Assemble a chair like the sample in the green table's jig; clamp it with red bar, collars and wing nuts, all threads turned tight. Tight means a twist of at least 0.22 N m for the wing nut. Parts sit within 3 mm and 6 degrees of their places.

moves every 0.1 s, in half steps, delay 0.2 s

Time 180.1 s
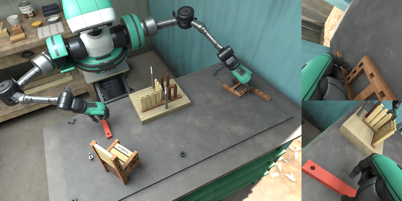C548 R422691406500600500590500543024t515520624i515574626m507543574r490540566l478539560e322650419 L603698450528594521439500579054t515501624i515406626m506456574r490460566l479461560e537636533

Lt500495500i500504500
Lt500496500i500504500
L500500500t500496500i500504500
Lt500496500i500504500
Lt500494500i500506500l500500499
Lt501480499i501519499m500500497r500500498l500500498
Lt502468495i502531495r500500497l501500497
Lt503465494i503534494m500500497r500500497
Lt503464493i504535493m500500497r500500497l501499497
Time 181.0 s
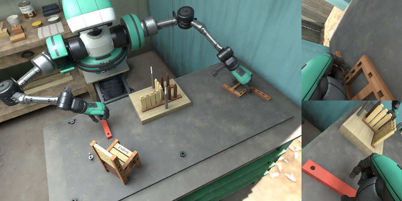C548 R422691406500600500590500543024t515520624i515574626m507543574r490540566l478539560e322650419 L603698450528594521439501579041t515492625i515414626m506456573r490460565l479461559e537636533

Li504536493m500500497r500500497
Lm500500497r500500497l500500498
Lm500500497r500500497l500500498
hold
Lm500500497r500499497l500499498
L500496500
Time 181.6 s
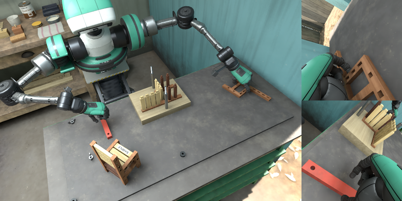C548 R422691406500600500590500543024t515520624i515574626m507543574r490540566l478539560e322650419 L603698450528594521439501579040t515491625i516414626m506456567r490460559l479460554e537636533

L500478500m500500497l500499498
L494456499502502501500
L469432495500516500500m500499498r499499499l500499499
L440416493499530502500
L417410490499542502500
L406412490500546500500r500498499
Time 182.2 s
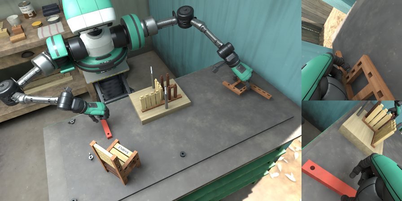C548 R422691406500600500590500543024t515520624i515574626m507543574r490540566l478539560e322650419 L602693450528594521440500580040t515491625i516414626m506456563r491459557l479459551e536636536

L404414489500548500500
L404414489501550503500
L404412489501550503500
L402412490501550503500
L402414490499550502500
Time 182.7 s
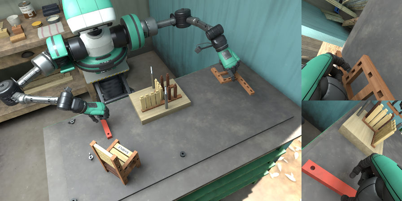C548 R422691406500600500590500543024t515520624i515574626m507543574r490540566l478539560e322650419 L579668447534594507478500598041t515491625i516414626m506455562r490457556l478459551e534643545

L402418490499550502500
L396432490500554500500
L387450488502558501500
L379474487501564503500
L375494487501566503500
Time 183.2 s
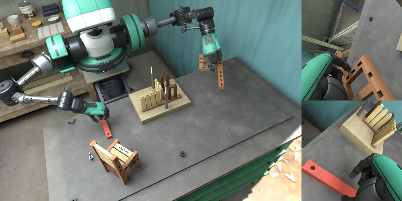C548 R422691406500600500590500543024t515520624i515574626m507543574r490540566l478539560e322650419 L554648444534594492522500598041t515491625i516414626m506455562r490457556l478459551e534639545

L373504486499566502500
L373508486499566502500
L374508485499566502500e502472475
L377514486501564503500
L400538489501552503500
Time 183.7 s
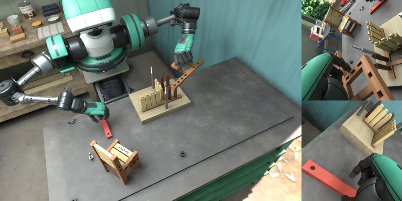C548 R422691406500600500590500543024t515520624i515574626m507543574r490540566l478539560e322650419 L523646441525594476571499571041t515491625i516414626m506455562r490457556l478459551e534634543

L427560492499538502500
L460566496499520502500
L486554498t504464492
L498530499501502503500
hold
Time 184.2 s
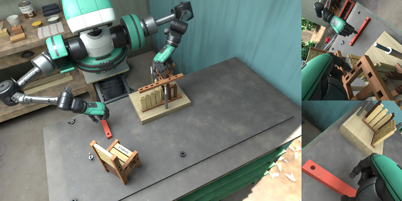C548 R422691406500600500590500543024t515520624i515574626m507543574r490540566l478539560e322651419 L500656438514594468593499538041t515491625i516414626m506455562r490457556l478459551e535630538

hold
L499498502
L499500502
L498508504496500498500
L498516504493500497500
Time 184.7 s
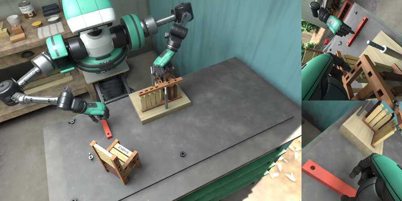C548 R422691406500600500590500543024t515520624i515574626m507543574r490540566l478539560e322651419 L500660438513594469593500537041t516490625i516414626m506455562r490457556l478459551e535632538

L498512504
L499504502
hold
hold
hold
L499500502
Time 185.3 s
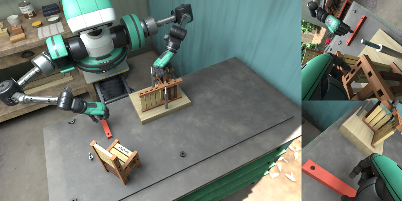C548 R422691406500600500590500543024t515520624i515574626m507543574r490540566l478539560e322651419 L500663438514593466593500537041t516490625i516414626m506455562r490457556l478459551e535634540

hold
L499502502
L500504500
L500508500
L500510500
L499510502
L499510502t501465493
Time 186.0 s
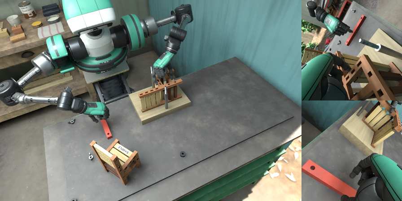C548 R422691406500600500590500543024t515520624i515574626m507543574r490540566l478539560e322651419 L500664438514593466593500537041t516490625i516414626m506455562r490457556l478459551e535635540

L500510500
L500508500
hold
hold
R499510502500502500500 Lt501482498i501519498
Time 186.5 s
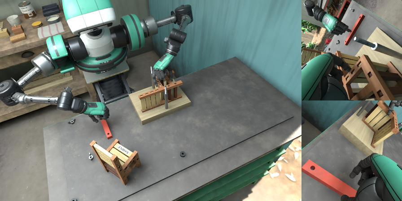C548 R422691406500600500590500543024t515520624i515574626m507543574r490540566l478539560e322651419 L500666438514593466593500537041t515491625i516414626m506455562r490457556l478459551e535636541

R498522504 Lt501500500i501500500
R498528504 Lt500501500i500499500
R499526502t500503500i500496500 Lt500501500i500499500
R499522502t500506500i500494500e497500503 Lt500501500i500499500
R500518500i500494500 L500498500t500502500i500498500
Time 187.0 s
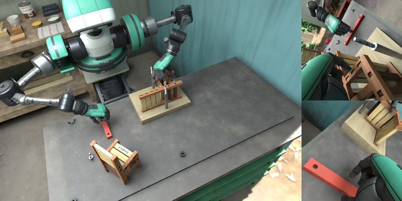C548 R422696407500600500591500542024t515520624i515574626m507543574r490540566l478539560e322652419 L500667438514593466593500537044t516493624i516412625m506455562r490457556l478459551e535636541

R500512500t500505500i500494500 L500482500t500510500i500491500m500501504r500502504l500500502
Rt500504500i500494500 L501462498t499508500m500501506r500501504l500501503
Rt500504500i500493500 L508434492498498499500t499505500i499496500m500500507r500502507
Rt500504500i501493500 L518418484498494499500i499502500m500500506l501502505
Rt500505499i501493498 L544428464500488500500m500500506r500500504l500501503e497460471
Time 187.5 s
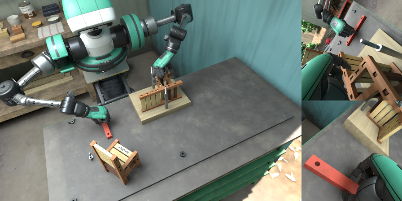C548 R422699407500600500591500542012t515527624i515565626m507543574r490540566l478539560e321652419 L500662438514593466593500537056t515501625i516404625m506456567r490458559l478459553e535634540

Rt502517495i503483494m500500498r500500497l501500498 L568454444500482500500t500499500i500501500r500500502l500500503
Rt503528489i505474488m500500497 L581488433500478500500r500500502l500500502
R502496501t503531487i505471486m500500497r500500497l501500497 L583512429500478500500
R507480505t503531487i506470486m500500497r500500497l501500497 L579542434500478500500
R518460508500502500500m500500497 L573562442499480497500r500500501l501500501
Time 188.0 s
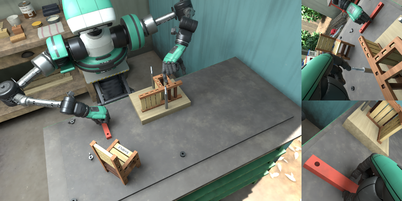C548 R422699407500600500591500542008t515529624i515562625m507543572r490540564l479539558e321652419 L514650426518593468587500549054t515501625i515406626m506456574r490459565l478460558e534624533

R544438519m500500497r500500497l500500498 L565572450499482497500
R568424529500502500500m500500497r500500497l500500498 L556572457498486499500
R584414537500502500500e569468460 L535562474498490499500
R589412536500504500500m500500497r500501497l500501498e579460463 L516548489
R588412538e584458467 L502526501
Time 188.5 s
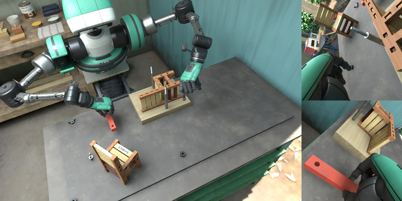C548 R432686411500600500591500541008t515529624i515562625m507543567r491540560l479539554e328650415 L531665412522593471579500562054t515500625i515406626m506456574r490459566l479461559e534623523

R587412540501502498500m500500497l500501498e590458474
R590418539501502498500m500501498r499501498e594458480
R594420539e599452488
R599434543501502498500
R605440545m500501499r500502499l500501499
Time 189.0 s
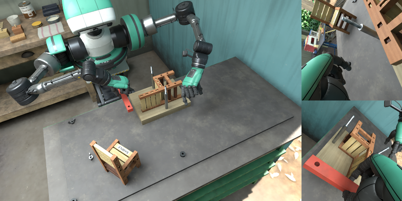C548 R455664421500600500592500539008t515529624i515562625m507544564r490541557l479540552e350639407 L532670412523593471578500563054t515500625i515406626m506456574r490459566l479461559e535624522

R608448547
R609450545e609456525
R607454544
R597462542501502498500
R566492529
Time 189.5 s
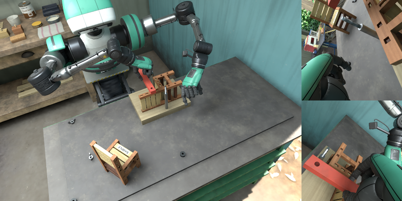C548 R482650432499600500592501538009t515529624i515562625m507545563r490543556l478542551e378628409 L532670412524593471578500563054t515500625i515406626m506456574r490459566l479461559e535624522

R532520512
R507524499
R499510497
hold
hold
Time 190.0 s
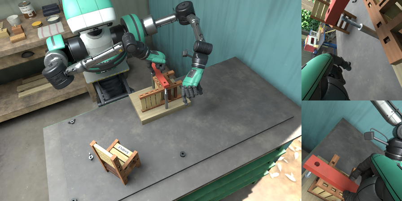C548 R494650437500600501593500538009t515529624i515562625m507545563r490543556l478542551e392626415 L532670412523593471578500563054t515500625i515406626m506456574r490459566l479461559e535624522

hold
hold
hold
R498500499
hold
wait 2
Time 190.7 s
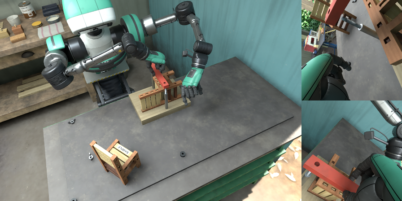C548 R493651437500600500593500538009t515529624i515562625m507545563r490543556l478542551e392626414 L532670412523593471578500563054t515500625i515406626m506456574r490459566l479461559e535624522

R501502503497498501500
R504506506495498502500
hold
R500500504
hold
hold
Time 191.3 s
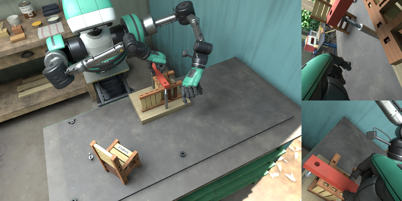C548 R494652437499600498592502538009t515529624i515562625m507545563r490543556l478542551e393626415 L532670412523593471578500563054t515500625i515406626m506456574r490459566l479461559e535624522

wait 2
R499500502
R499502502
R497504501
R498506499
R500508500
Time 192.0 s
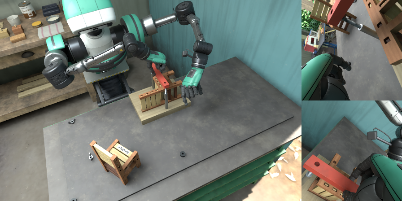C548 R494652438499600498592501538009t515529624i515562625m507545563r490543556l478542551e393626415 L532670412523593471578500563054t515500625i515406626m506456574r490459566l479461559e535624522

R500510500
R499510502
R499510502
R500512500
R500512500
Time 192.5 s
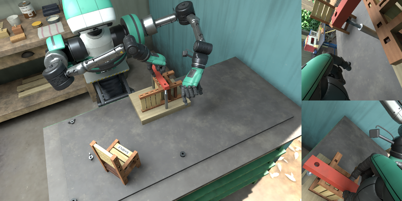C548 R494654438499600498592501538009t515529624i515562625m507545563r490543556l478542551e392627414 L532670412523593471578500563054t515500625i515406626m506456574r490459566l479461559e535624522

R500512500
R500510500
R500510500
R499510502e498498499
R499510502
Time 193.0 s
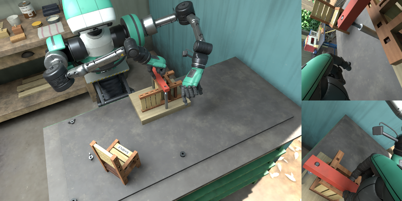C548 R494657438499600498592501538009t515529624i515562625m507545563r490543556l478542551e392629414 L532670412523593471578500563054t515500625i515406626m506456574r490459566l479461559e535624522

R500510500
R500510500
R500510500
R499510502
R499512502
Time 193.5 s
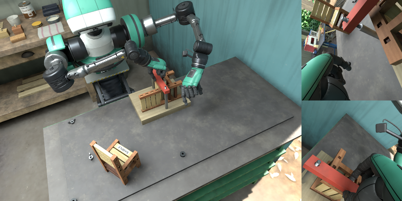C548 R494660438499600498592501538009t515529624i515562625m507545563r490543556l478542551e392629413 L532670412523593471578500563054t515500625i515406626m506456574r490459566l479461559e535624522

R500510500
R500510500
R500510500
hold
hold
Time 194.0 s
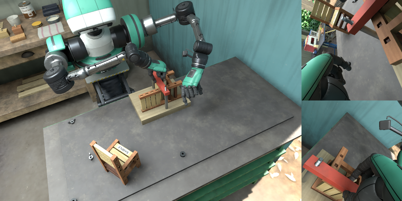C548 R494663438499600498592501538009t515529624i515562625m507545563r490543556l478542551e391631413 L532670412523593471578500563054t515500625i515406626m506456574r490459566l479461559e535624522

hold
Rt502516495i503484494
Rt500500499i500499500
Rt500499500i500501500
Rt500499500i500501500
Rt500499500i500502500
Rt500498500i500502500
